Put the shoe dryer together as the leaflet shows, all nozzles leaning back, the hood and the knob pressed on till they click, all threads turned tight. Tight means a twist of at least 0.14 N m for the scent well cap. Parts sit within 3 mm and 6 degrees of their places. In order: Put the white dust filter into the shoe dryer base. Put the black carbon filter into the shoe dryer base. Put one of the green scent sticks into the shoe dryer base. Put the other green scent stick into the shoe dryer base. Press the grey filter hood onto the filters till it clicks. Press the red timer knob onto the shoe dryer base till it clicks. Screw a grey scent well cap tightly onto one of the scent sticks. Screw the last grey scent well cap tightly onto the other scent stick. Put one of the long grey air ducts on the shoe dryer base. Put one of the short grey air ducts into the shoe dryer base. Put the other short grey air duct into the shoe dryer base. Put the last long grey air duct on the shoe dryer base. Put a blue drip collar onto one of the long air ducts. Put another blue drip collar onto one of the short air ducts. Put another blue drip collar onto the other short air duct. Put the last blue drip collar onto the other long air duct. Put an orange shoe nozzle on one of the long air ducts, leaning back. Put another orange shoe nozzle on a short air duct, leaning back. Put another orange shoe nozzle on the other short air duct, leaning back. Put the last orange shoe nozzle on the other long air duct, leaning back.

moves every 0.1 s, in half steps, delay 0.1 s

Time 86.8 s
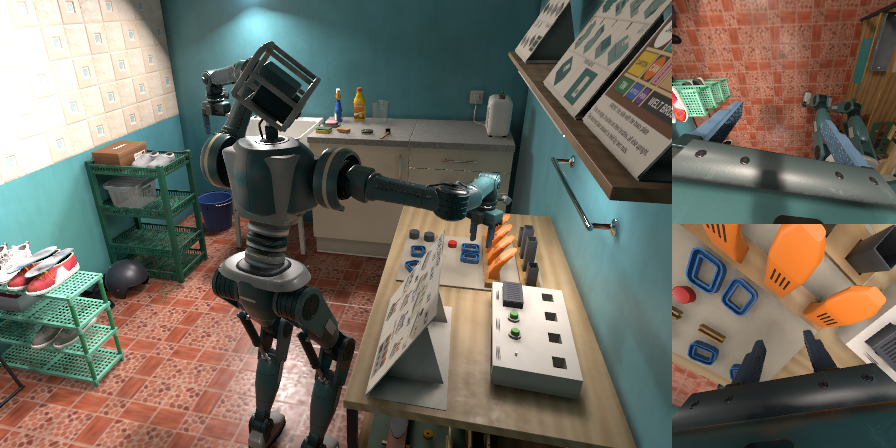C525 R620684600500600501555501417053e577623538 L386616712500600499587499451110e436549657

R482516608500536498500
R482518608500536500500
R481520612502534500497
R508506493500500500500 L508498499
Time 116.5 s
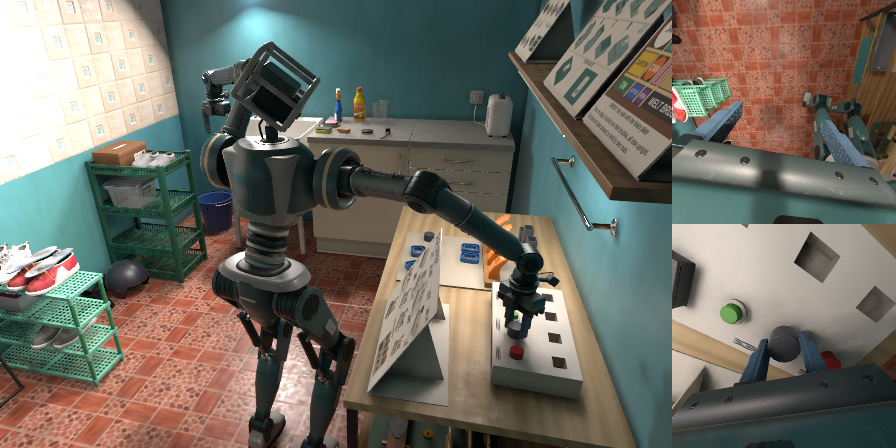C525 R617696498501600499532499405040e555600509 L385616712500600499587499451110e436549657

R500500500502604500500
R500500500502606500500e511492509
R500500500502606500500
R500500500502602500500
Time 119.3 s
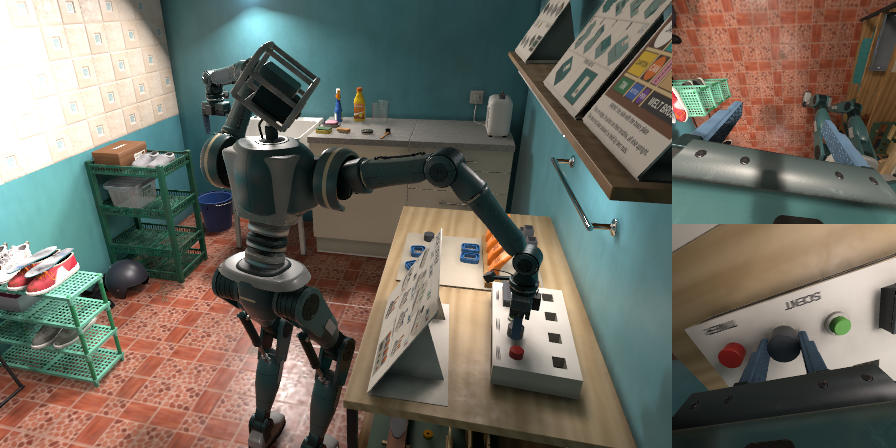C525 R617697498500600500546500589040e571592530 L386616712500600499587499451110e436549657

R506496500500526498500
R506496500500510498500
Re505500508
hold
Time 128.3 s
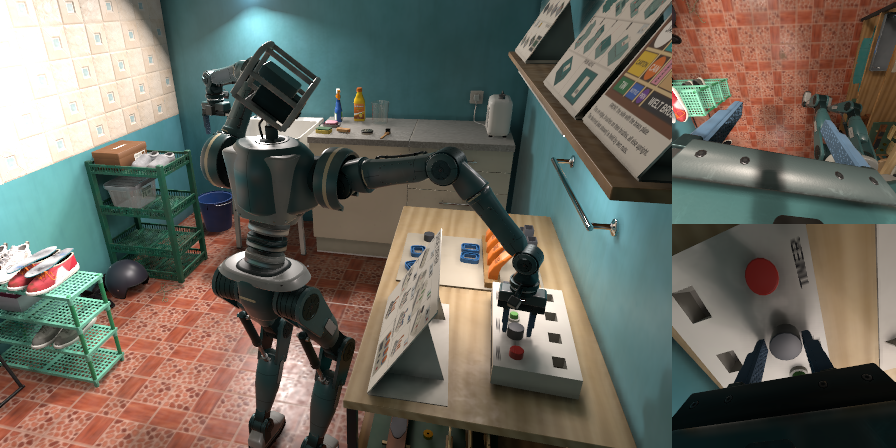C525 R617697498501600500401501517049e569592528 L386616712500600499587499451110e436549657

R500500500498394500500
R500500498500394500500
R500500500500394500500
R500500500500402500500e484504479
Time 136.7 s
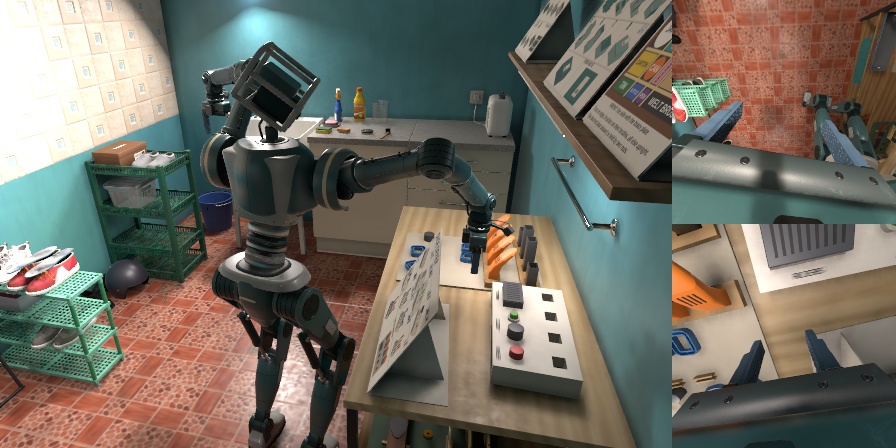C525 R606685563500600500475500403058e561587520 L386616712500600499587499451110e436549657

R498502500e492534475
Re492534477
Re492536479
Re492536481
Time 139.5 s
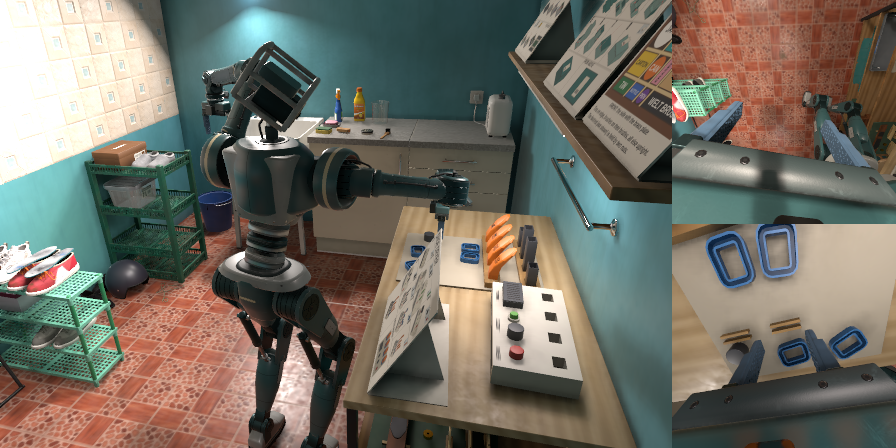C525 R595693637500600500475500403058e584621564 L385616712500600499587499451110e436549657

R484510604
R487510595
R491524565
R496540530
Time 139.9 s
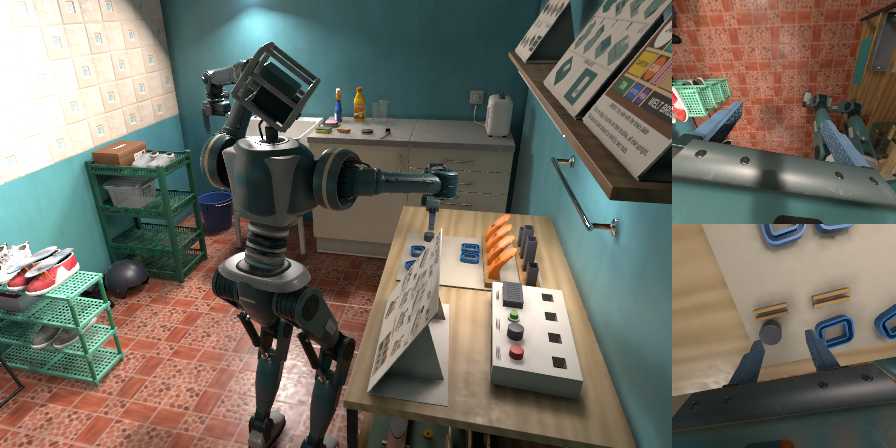C525 R591696662500600500475500403058e580626590 L385616712500600499587499451110e436550657

R501538510
R500524502
R500512498
hold
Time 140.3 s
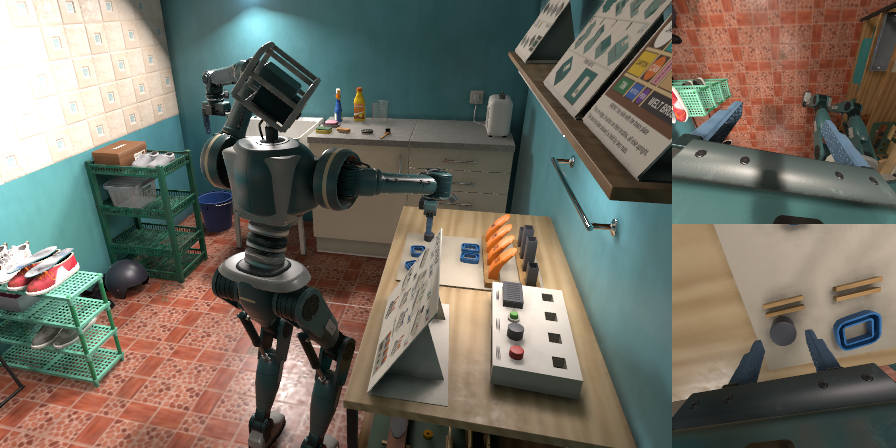C525 R590703664500600500475500403058e579628592 L386616712500600499587499451110e436550657

R502500500
hold
R500500500500500498500
R500510502
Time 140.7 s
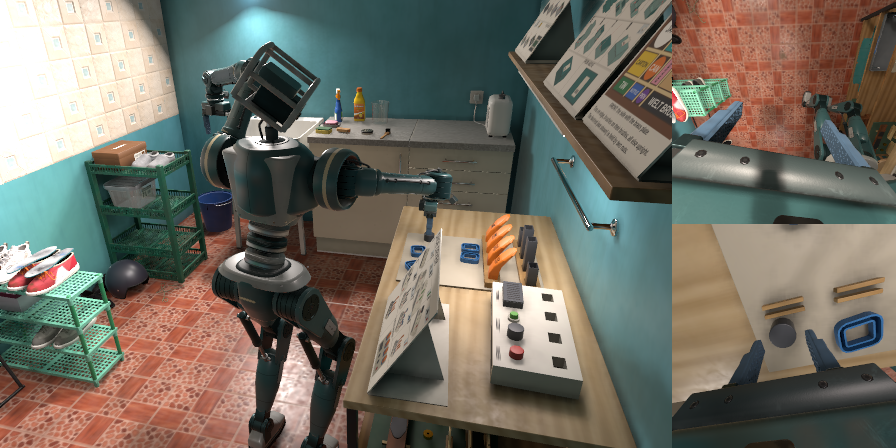C525 R591703664500600500475500403058e579628592 L386616712500600499587499451110e436550657

R504520502500500496500
R504528502
R502532502500500498500
R500526500
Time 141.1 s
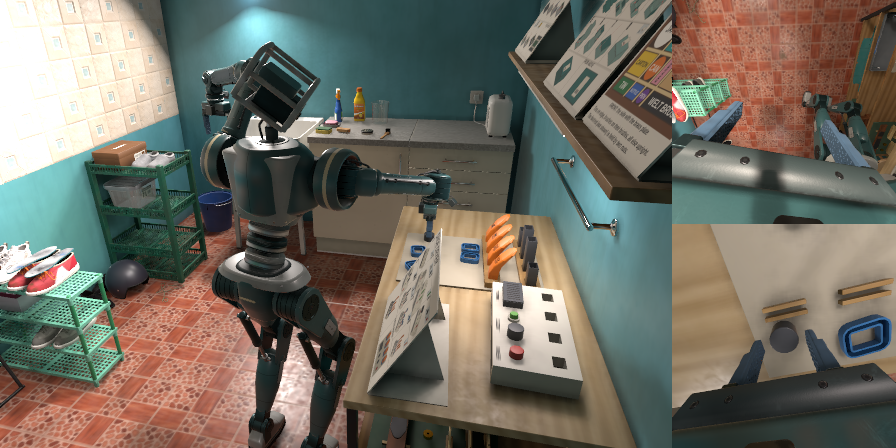C525 R591708665502600500475501403058e578631594 L386616712500600499587499451110e436550657

R500516500
hold
R500502500
R500500500500500500460
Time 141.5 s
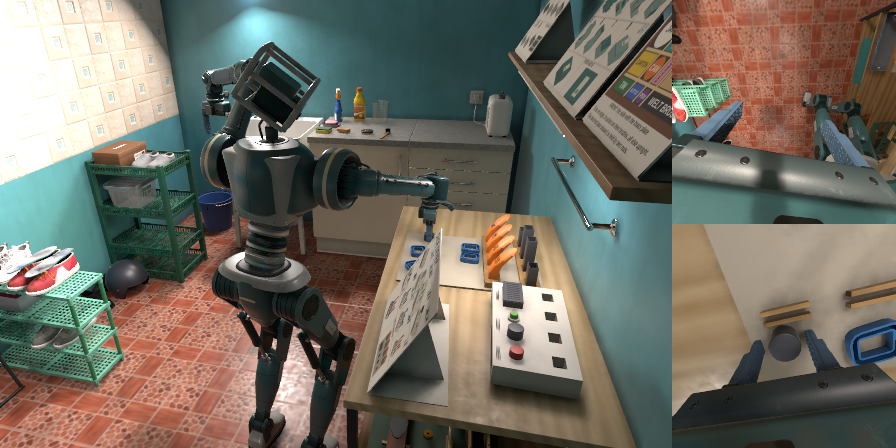C525 R591711665503600500475501403058e578632594 L386616712500600499587499451110e436550657

R500500500500500500460
R500500500500500500460
R500500500500500500460
R500500500500500500490
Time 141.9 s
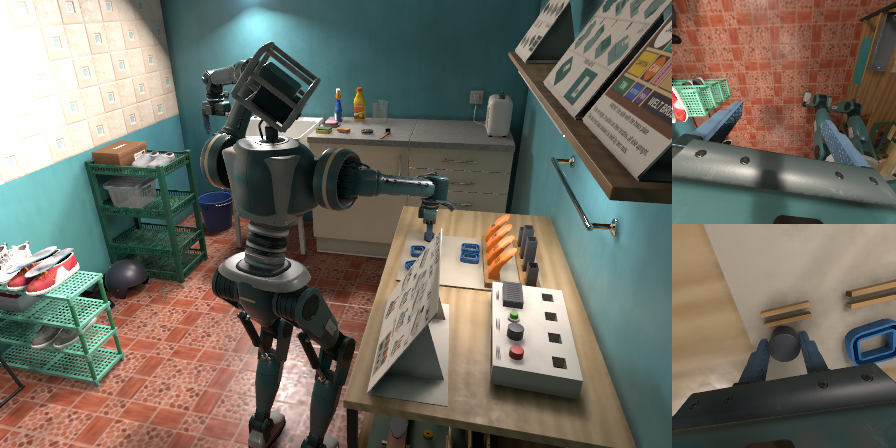C525 R591711665503600500475501403040e578632594 L386616712500600499587499451110e436550657

R500500500500500500490
R500500500500500500490
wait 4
R500484500
R502466494500498500500
R506456469500486500500
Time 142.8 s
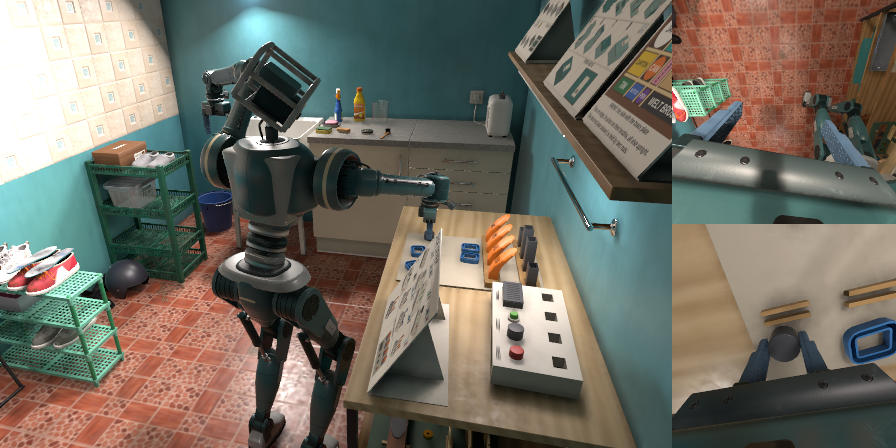C525 R591707664503600500476501403040e579630593 L386616712500600499587499451110e436550657

R511458441500470500500
R518470418500460502500
R519482406500454502500
R518486400500450502500
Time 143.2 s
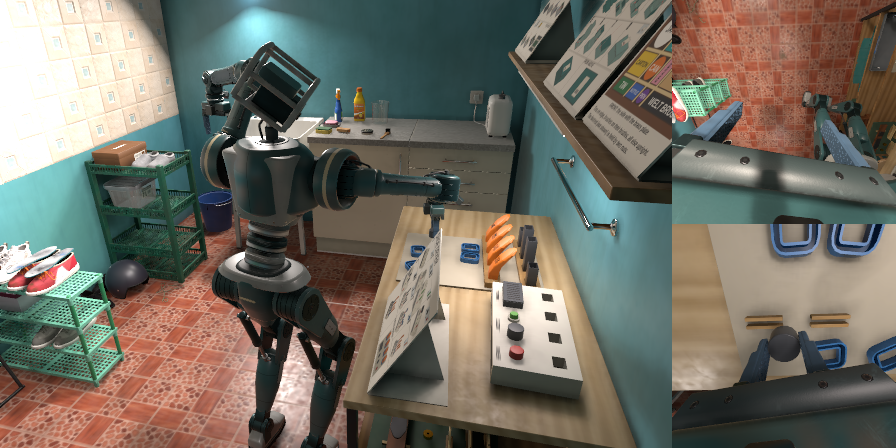C525 R595700648503600501504501400040e583625575 L386616712500600499587499451110e436550657

R518488402500452502500
R519488404498452502500
R518488402498452502500
R520486402500452502500
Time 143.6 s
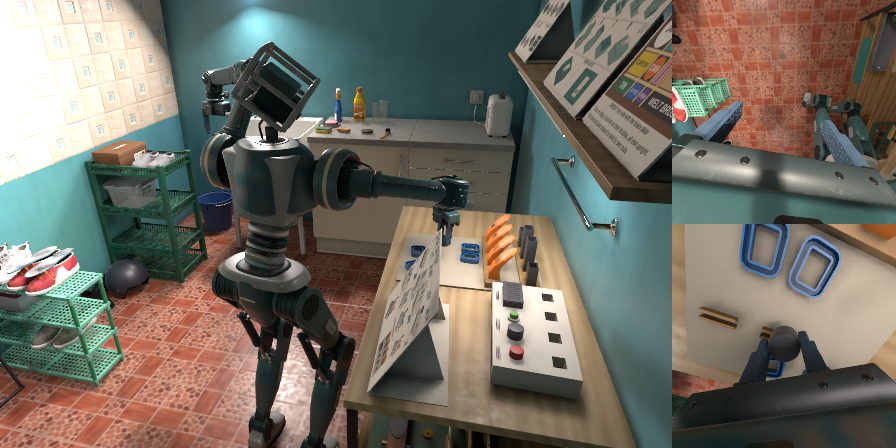C525 R599698629502600501537501407040e583622559 L386616712500600499587499451110e436550657

R519486404500452502500
R518488402500450500500
R519488404500452500500
R519488404498452502500
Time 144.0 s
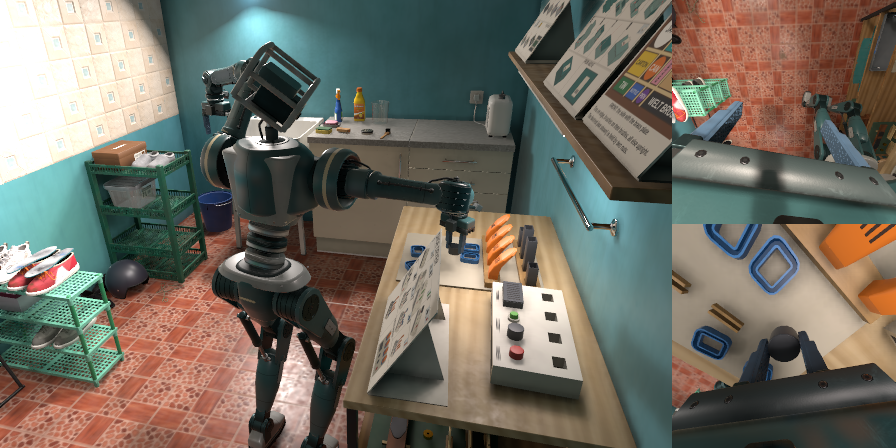C525 R603695607501600502568501427040e579617540 L386616712500600499587499451110e436550657

R521488404498452502500
R520486402500450500500
R519486404500450500500
R518488402500450500500e460486445
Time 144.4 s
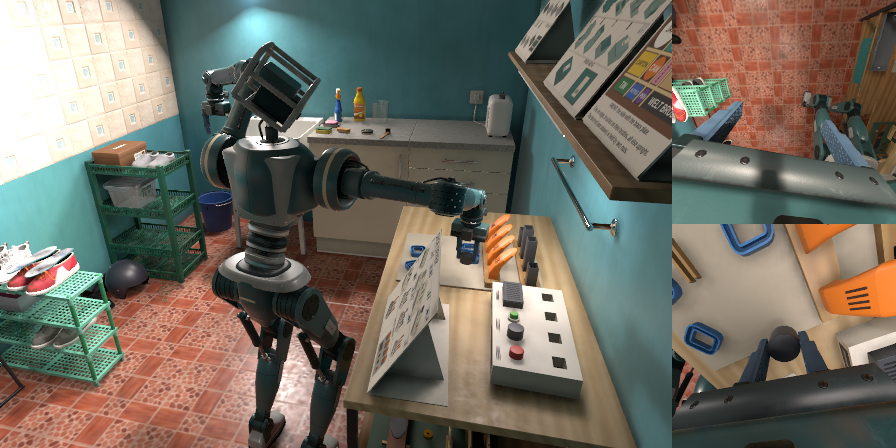C525 R608691582500600501592501461040e569610522 L386616712500600499587499451110e436550657

R520488402500452500500e460486453
R521488404500452500500e461486457
R520488402498450500500
R521486404500452500500
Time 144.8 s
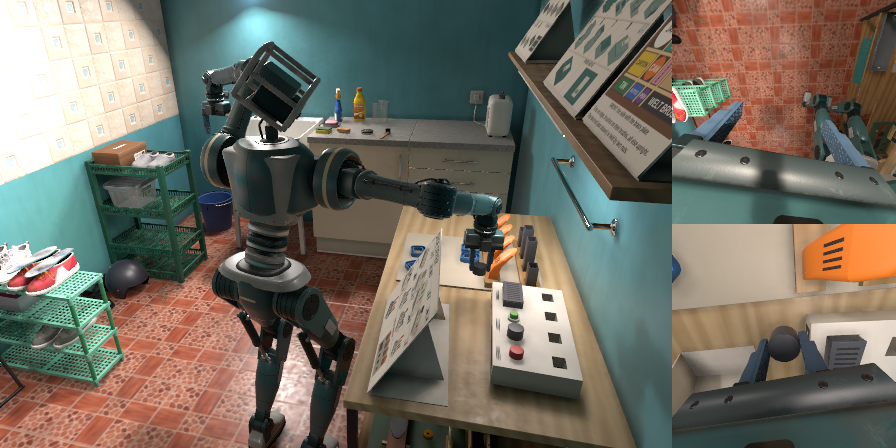C525 R612689563500600501600500493040e562608514 L386616712500600499587499451110e436549657

R520486402500452500500
R521488404500450500500
R520488402500450500500
R520486402500450498500e474504480
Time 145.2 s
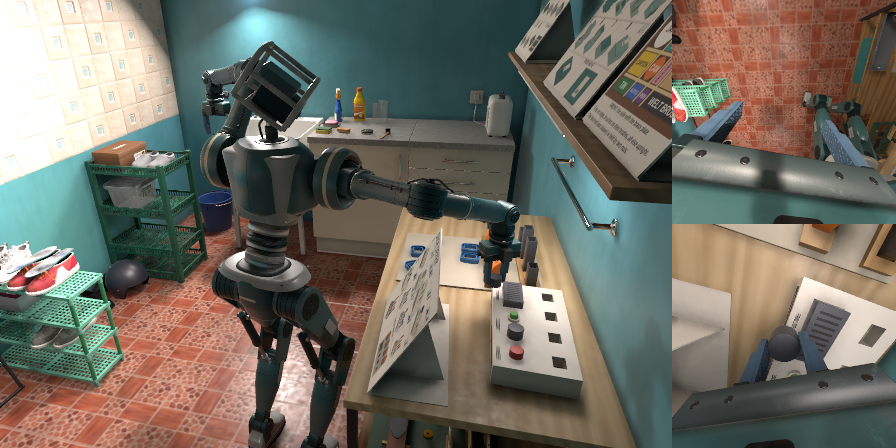C525 R618685538499600500594501534040e554605507 L386616712500600499587499451110e436549657

R521488406500452498500
R519490410498454498500
R516494421498460500500
R512514449500474500500
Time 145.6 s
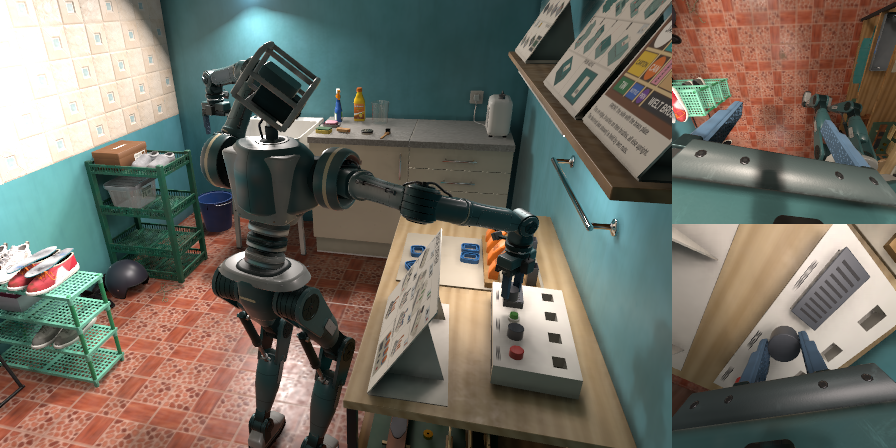C525 R621683520500600499579500561040e551606505 L386616712500600499587499451110e436549657

R506534475500486498500
R503532490
R502522498
R500510502
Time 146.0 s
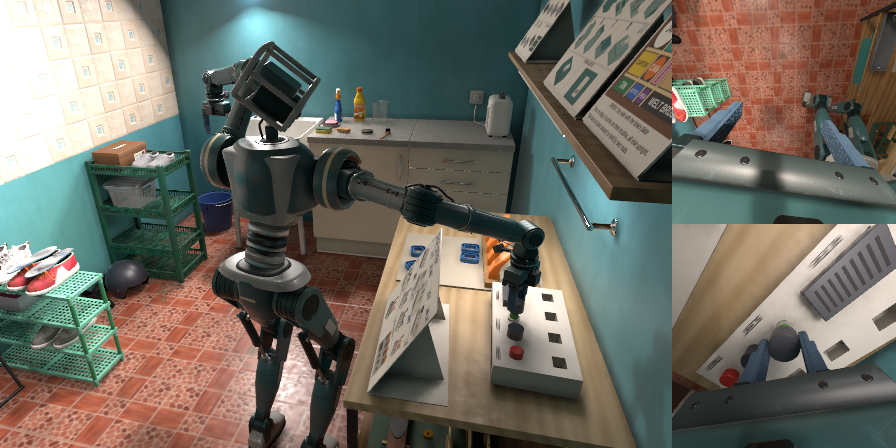C525 R623689515500600499573500569040e552608505 L386616712500600499587499451110e436549657

hold
hold
hold
R500508500500500502500
R500518500
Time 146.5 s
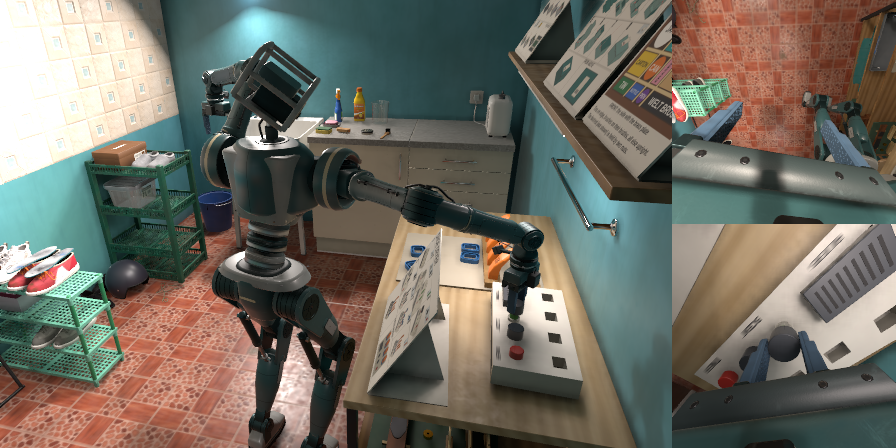C525 R623690515500600499573500568040e553609506 L386616712500600499587499451110e436549657

R500522500
R500520498
R500516500
R500512502500504500500
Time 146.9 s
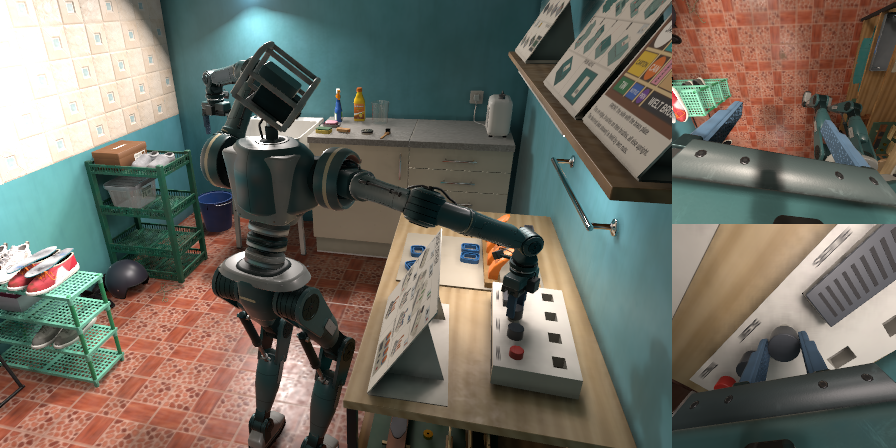C525 R623694515500600499573501569040e554610507 L386616712500600499587499451110e436549657

R500508502500522500500e500506500
R500506500500548500500e496504498
R500504500500576500500
R500504498500596500500
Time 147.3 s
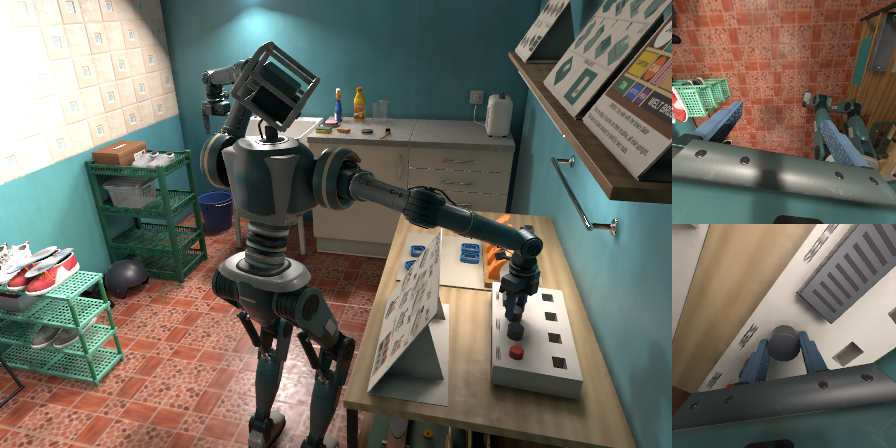C525 R623695515500600499584501554040e554610507 L385616712500600499587499451110e436549657

R500504498500606500500e502494502
R500504498500608500500
R500504498498610500500
R498504498498608500500e502492502
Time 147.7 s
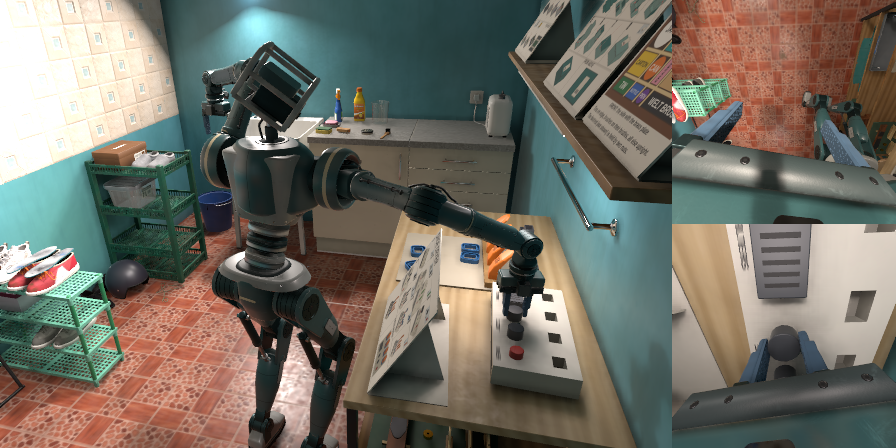C525 R623695515500600500598500481040e555608508 L385616712500600499587499451110e436549657

R498504498498608500500
R498504498498610502500
R498504498498608502500e504498504
R498504498498608502500
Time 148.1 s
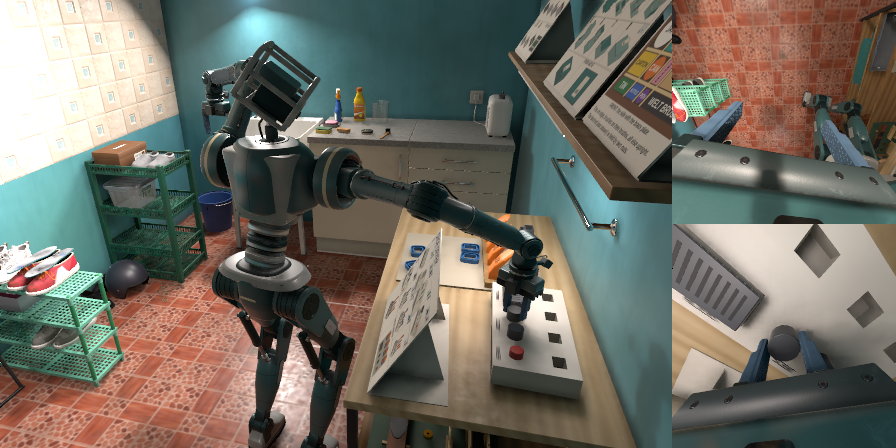C525 R623695515500600500553500415040e556606508 L385616712500600499587499451110e436549657

R498504498498608502500
R498504498498610502500
R498504498498608502500e506494506
R498504498498608502500
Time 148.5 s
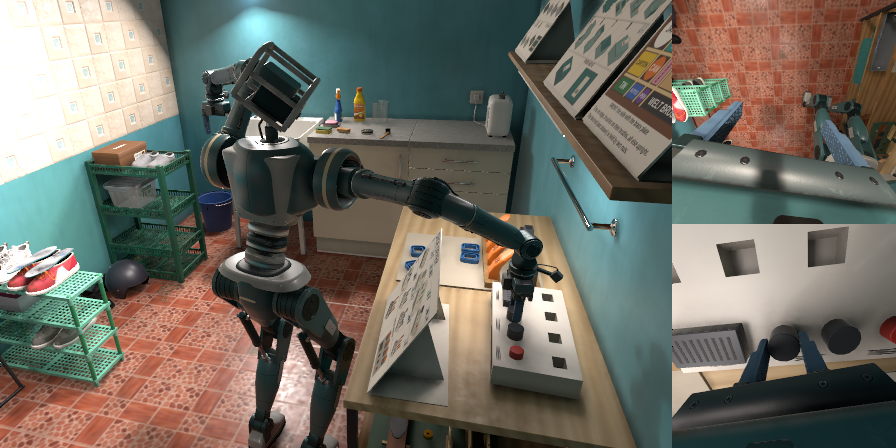C525 R623696515501600500474500403040e556604509 L385616712500600499587499451110e436549657

R498504498498610502500
R498504498498610504500
R498504500498608504500e509494509
R498502500498604502500
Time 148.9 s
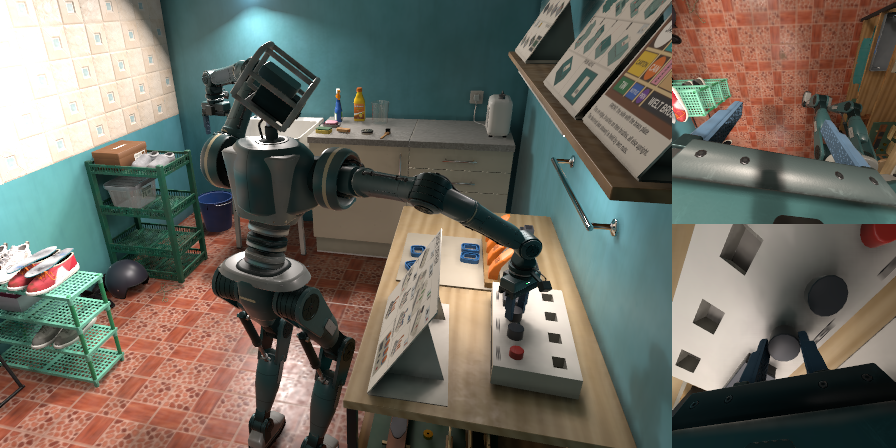C525 R623696515501600500407501462040e558602511 L385616712500600499587499451110e436549657

R500502500500580502500
R500502498500550502500
R500502498500538502500
R500502500500536502500
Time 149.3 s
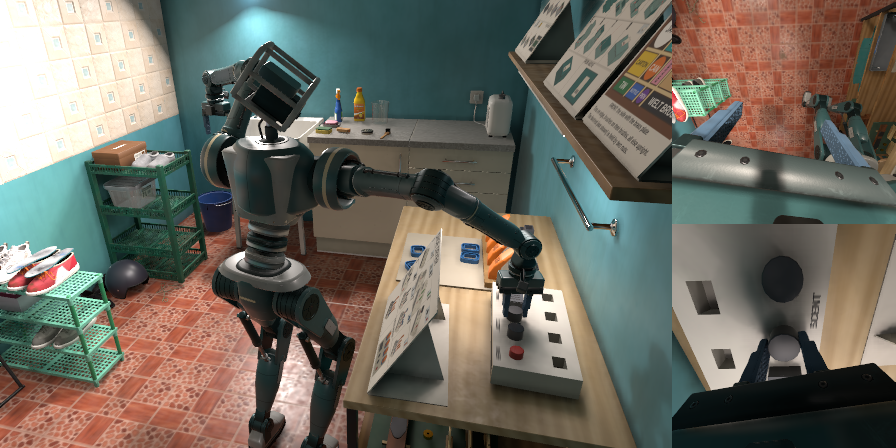C525 R623696515501600500401501515040e559600512 L385616712500600499587499451110e436549657

R500502500500536502500
R500502500500540502500e504504502
R500502500500564502500
R500502498500584502500
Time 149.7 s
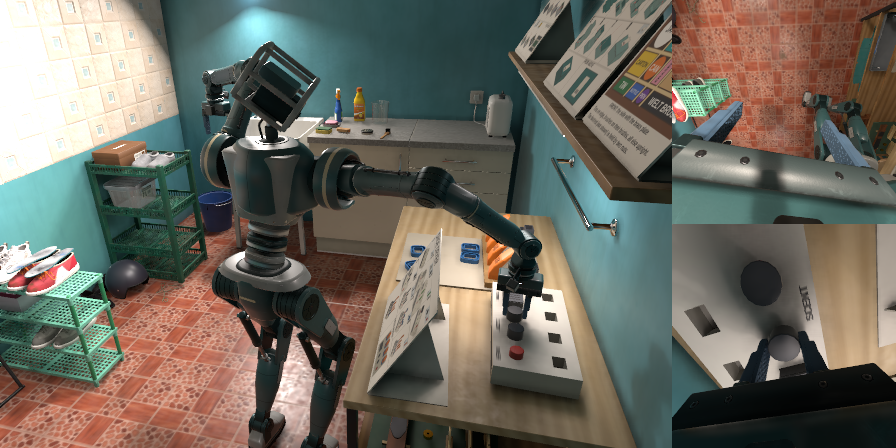C525 R623696515501600500411501546040e559599513 L385616712500600499587499451110e436549657

R500502498500564502500
R500502500500534502500
R500502500500520502500
R500502500500516502500
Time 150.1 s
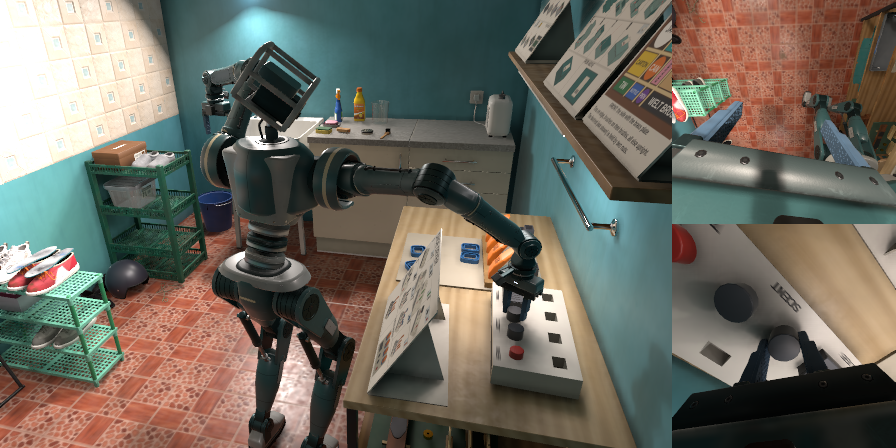C525 R623696515501600499437501578040e560598514 L385616712500600499587499451110e436549657

R500502498500516502500e500506498
R500502498500514502500
R500502498500508502500
hold
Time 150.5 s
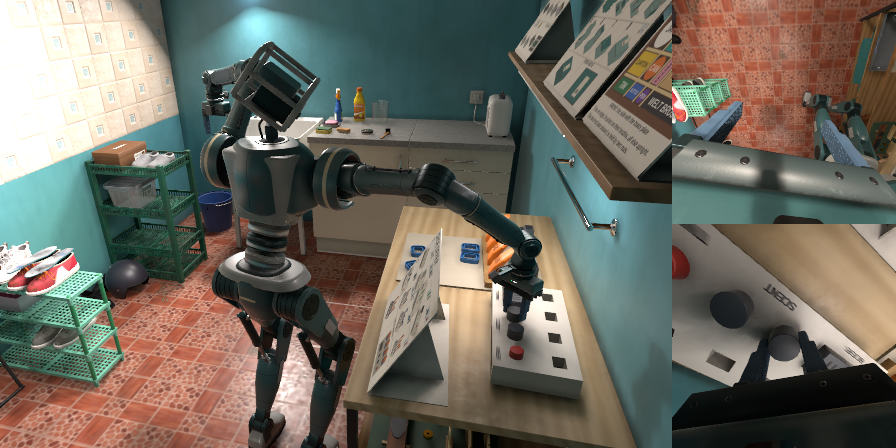C525 R623696515501600499446501584040e560598514 L385616712500600499587499451110e436549657

hold
R500502498500500502510
R500502498500496502509
R500502500502476502500
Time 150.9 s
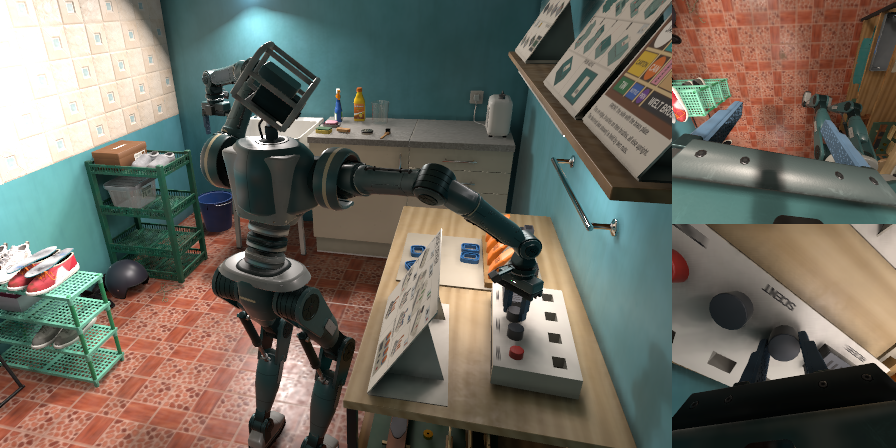C525 R623696515500600499447501585041e560598514 L385616712500600499587499451110e436549657

R500500502502452500500
R500500500500424500500
R500500500500404500500
R500500500502394500500e489514487
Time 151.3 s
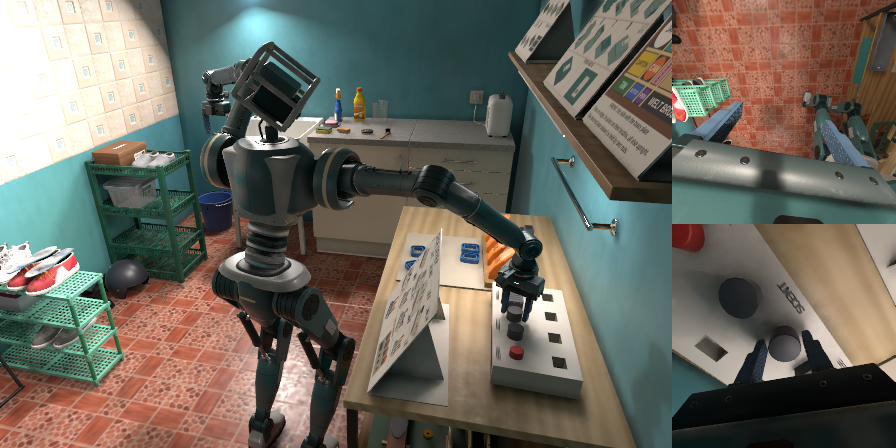C525 R623696515500600499421500561049e560599514 L386616712500600499587499451110e436549657

R500500500502392500500
R500500500500394500500
R500500502500394500500
R500500500500394500500e491514491
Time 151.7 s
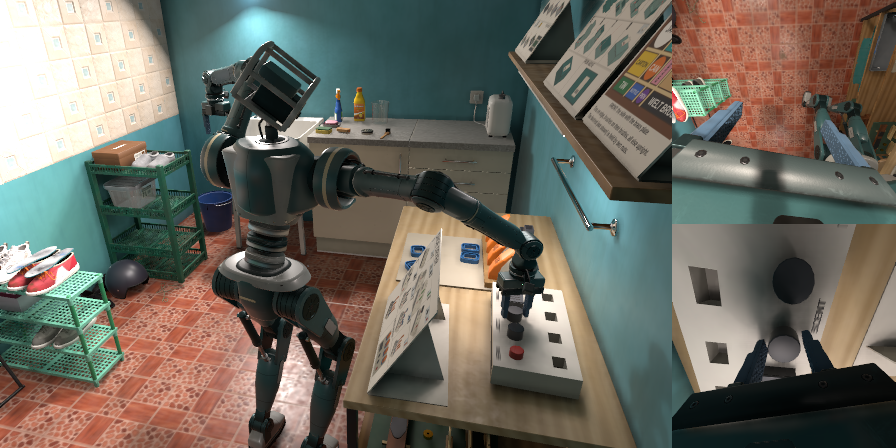C525 R623696515500600500404500474049e558602511 L386616712500600499587499451110e436549657

R500502500502394500500
R498502500502392500500
R500500500500392498500
R500500500500394498500
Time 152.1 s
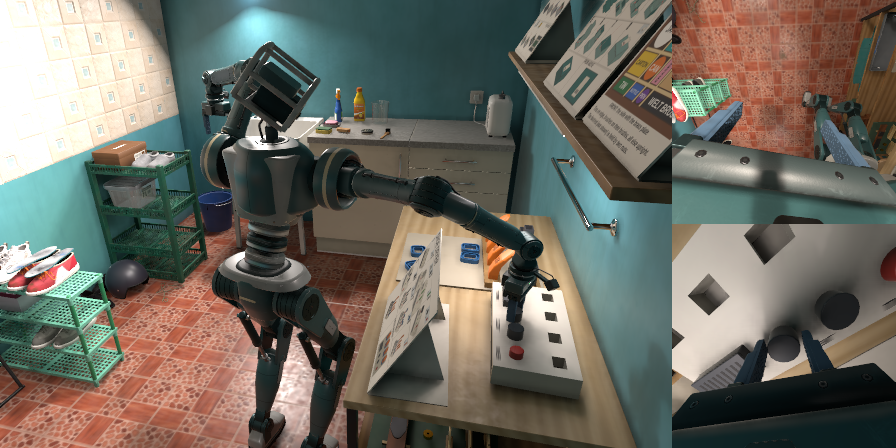C525 R623696515499600500445499417049e557604510 L386616712500600499587499451110e436549657

R500500500502392500500e495516492
R500500500502392500500
R500500500500394500500
R500500500500394500500
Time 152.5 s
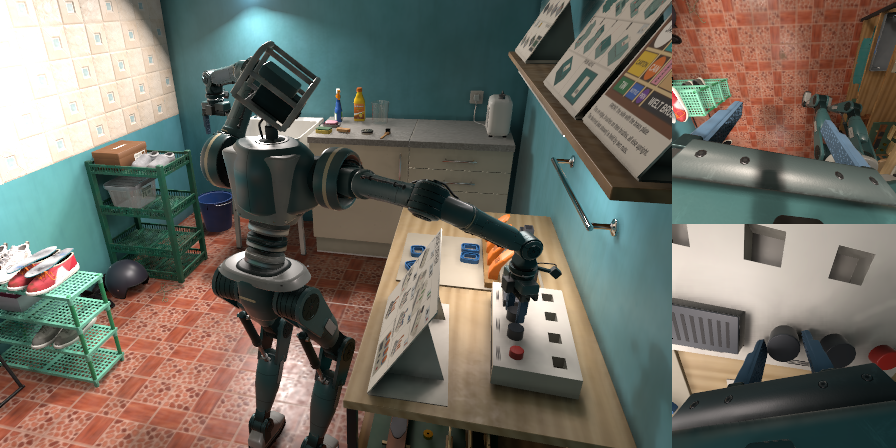C525 R623696515500600500533500406049e556606509 L386616712500600499587499451110e436549657

R500500502502392500500e496514494
R500500500502392500500
R500500500502396500500
R500502500500412500500
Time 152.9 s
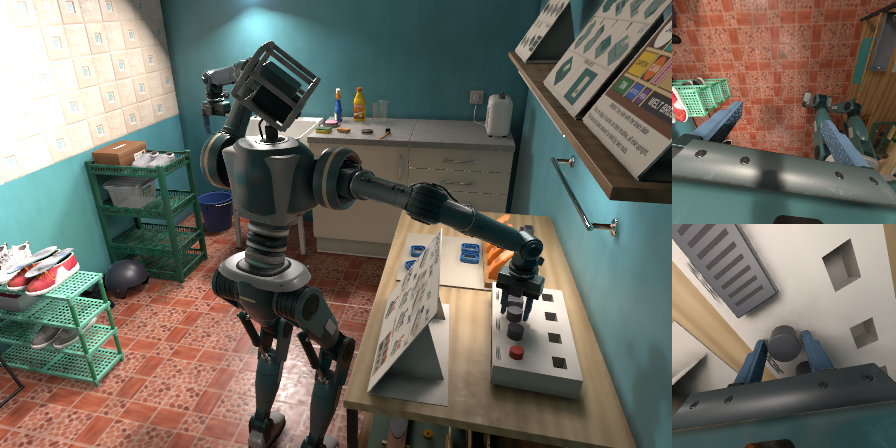C525 R623696515500600500591500460049e555608508 L386616712500600499587499451110e436549657

R500502500500428500500e494508496
R500500500500454500500
R500500500500478500500
hold
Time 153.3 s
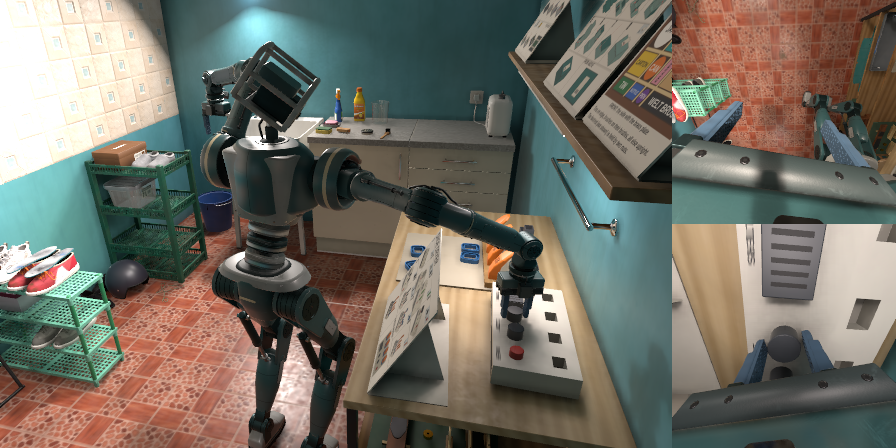C525 R623696515500600499600500503049e555610507 L386616712500600499587499451110e436549657

R500500500500498500500
hold
R500500498500500500460
R500500500500500500460
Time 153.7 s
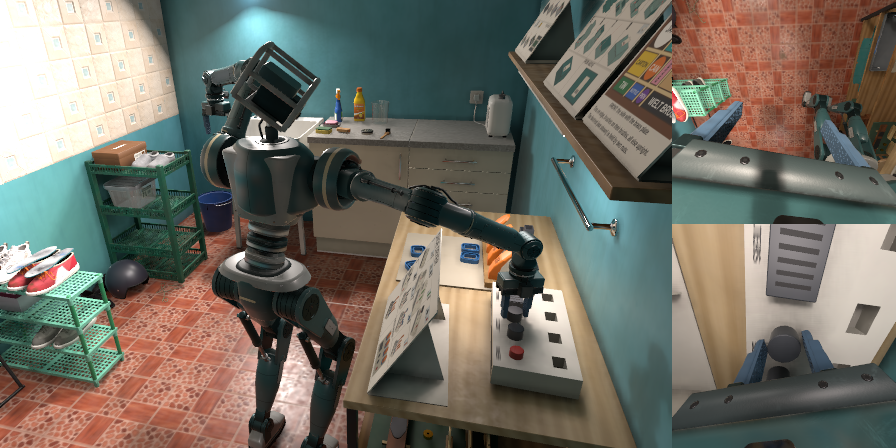C525 R623696515500600499600500507049e555610507 L386616712500600499587499451110e436549657

R500500500500502500460
R498500500500502500460
hold
hold
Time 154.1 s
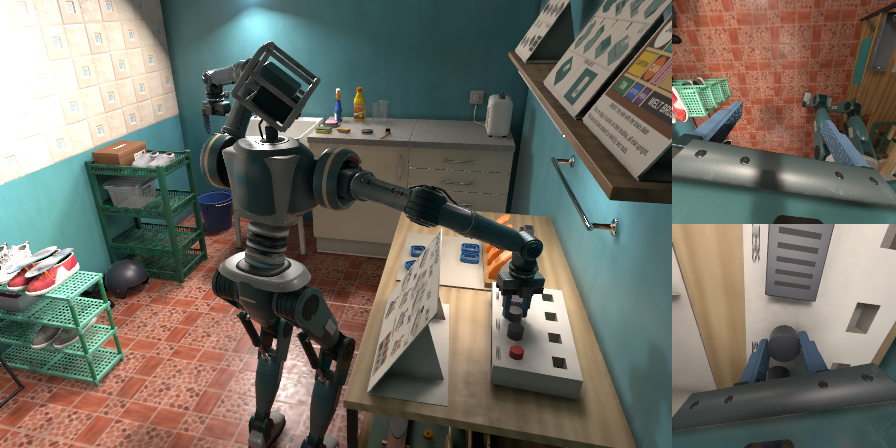C525 R623696515500600499600500506040e555610507 L386616712500600499587499451110e436549657

R498500500500512500500
R498500500500534500500
R498500500500562500500
R500500500500588500500e502496502
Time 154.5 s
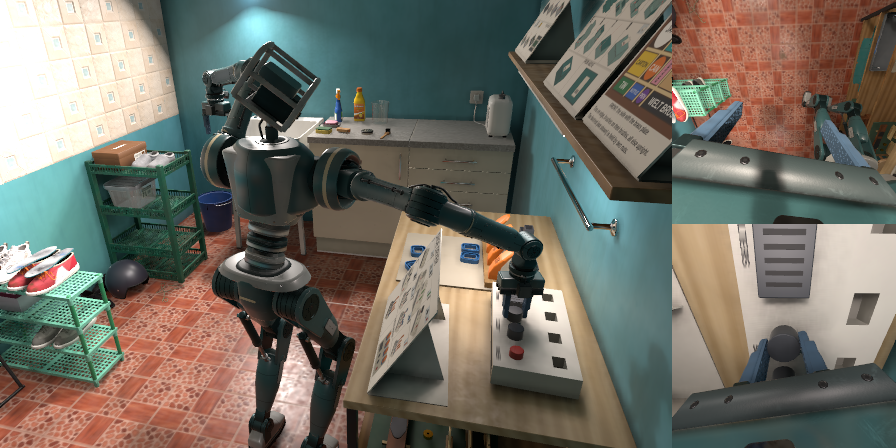C525 R623696515500600499599500488040e555609508 L386616712500600499587499451110e436549657

R500500500500602500500
R500500500498606500500
R500500500498606500500e504492504
R500500500498608500500
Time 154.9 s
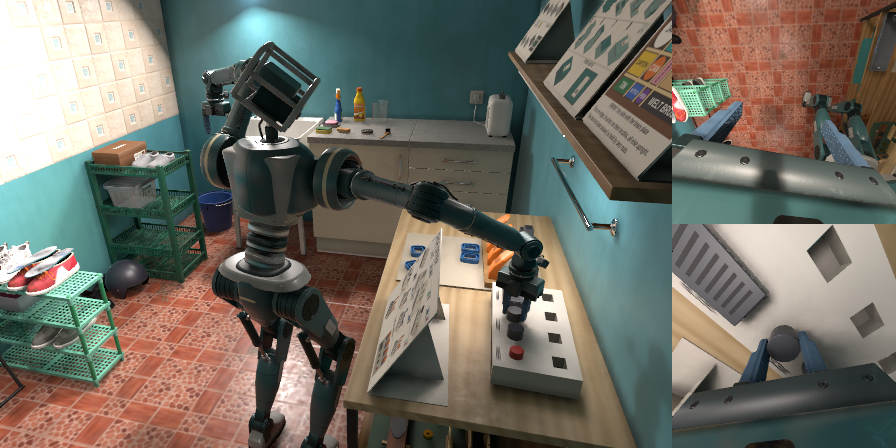C525 R623697515500600500554500416040e556607508 L386616712500600499587499451110e436549657

R500500500498606502500
R500500498498608502500e504492506
R500498498498608502500
R500498498498608502500
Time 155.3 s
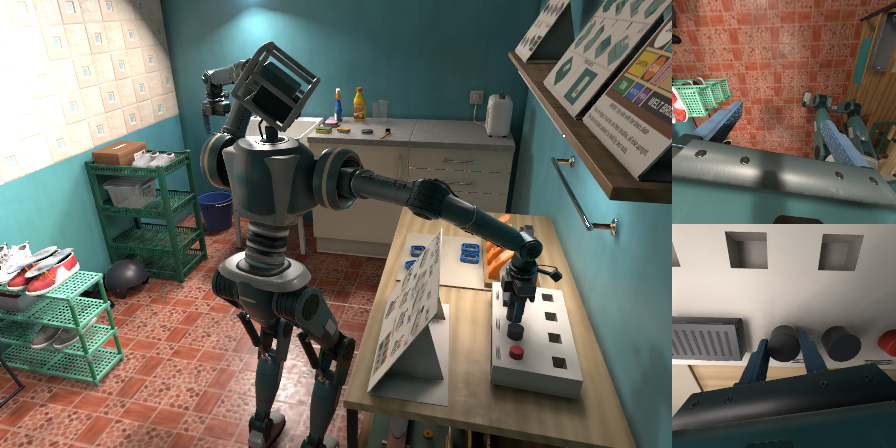C525 R623697515500600500476500403040e557605509 L386616712500600499587499451110e436549657

R500498498498606502500e506494506
R500498498498606502500
R500498498498608502500
R500498498498608502500e511492509
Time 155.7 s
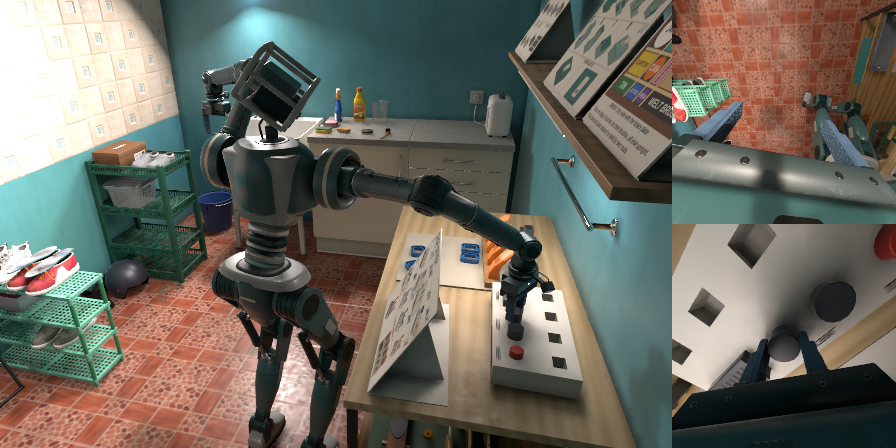C525 R623697516501600500413501451040e558603511 L386616712500600499587499451110e436549657

R500498498498608504500
R500498498498606504500
R500498498498606504500e511492511
R500498498498608504500
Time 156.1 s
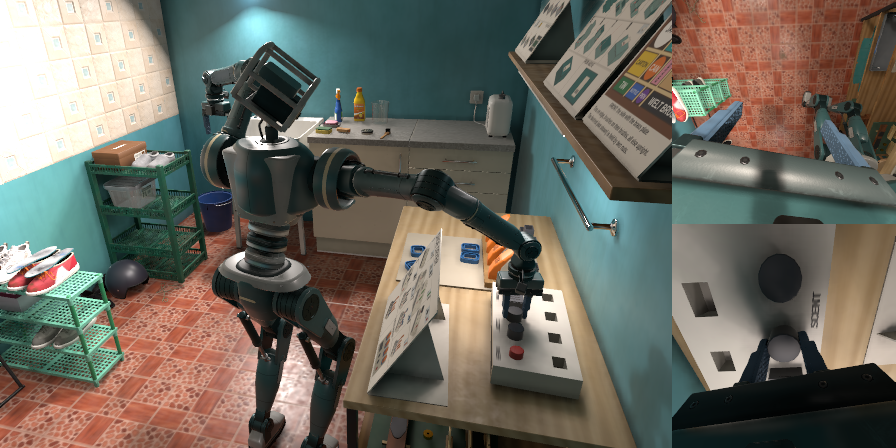C525 R623697516501600500405501531040e559600512 L386616712500600499587499451110e436549657

R500498498500598504500
R500498498500582504500e502496506
R500498498500560502500
R500496498500536502500
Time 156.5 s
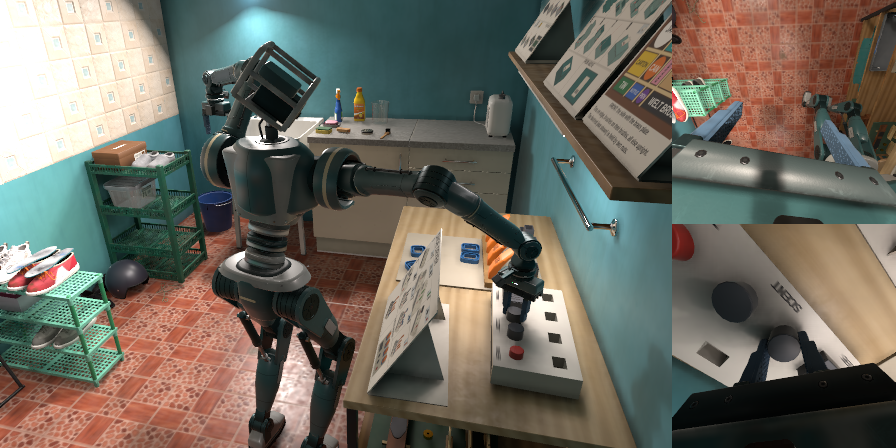C525 R623697516501600499441501580040e560599514 L386616712500600499587499451110e436549657

R500496498500516502500
hold
hold
R500496498500500502510
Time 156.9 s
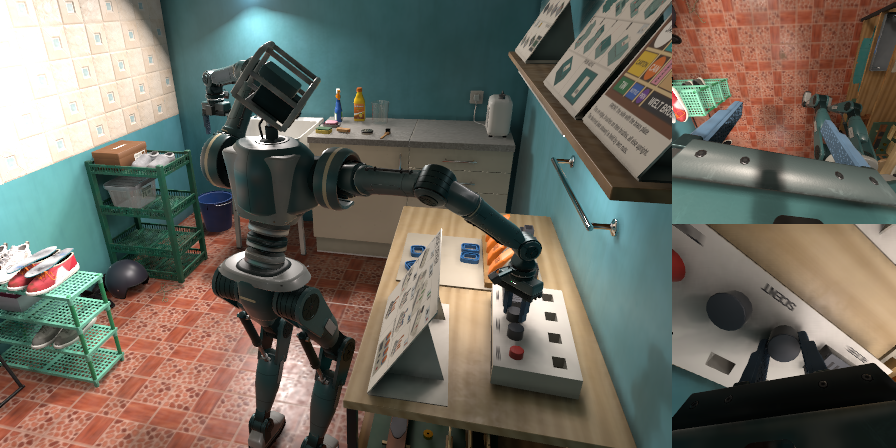C525 R623697516501600499447501585040e560599514 L386616712500600499587499451110e436549657

R500496498500496502509
R500498498502476502500
R498500500502452502500
R498502502500424500500
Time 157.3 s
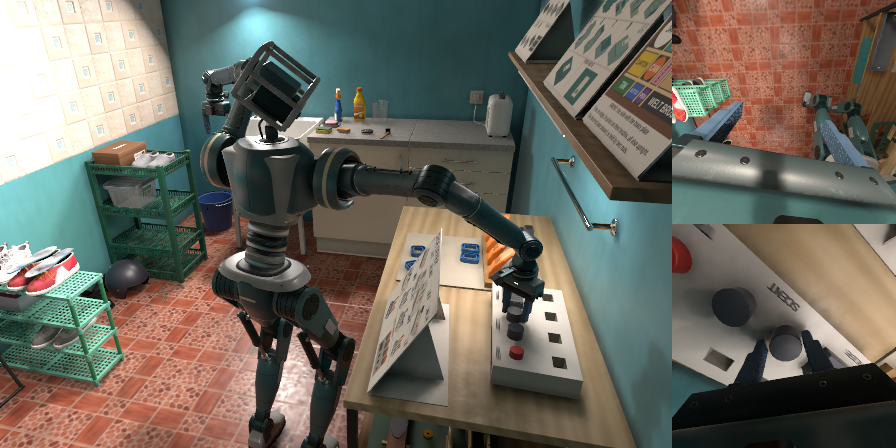C525 R623697515500600500432500573049e560599514 L386616712500600499587499451110e436549657

R500500502500402500500e493512490
R500500502502396500500
R500502500502392500500
R498502500500392500500
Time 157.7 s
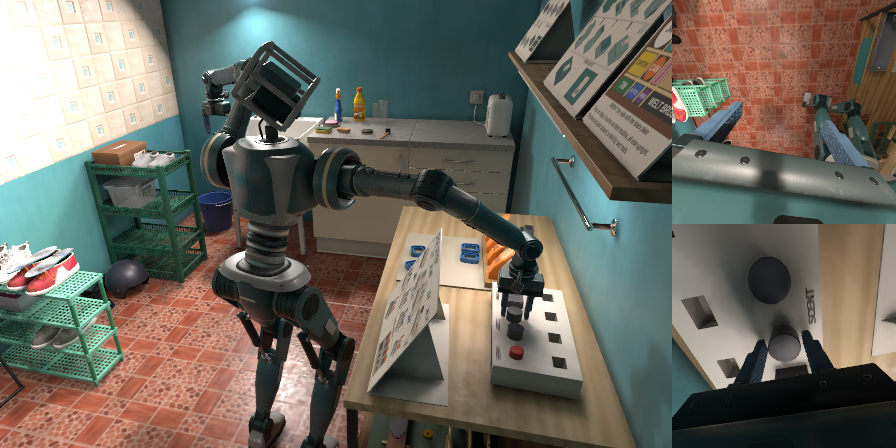C525 R623697515500600500400500504049e559601512 L386616712500600499587499451110e436549657

R500500500500394500500e491512491
R500500500500394500500
R500500500502394500500
R500500500502392500500
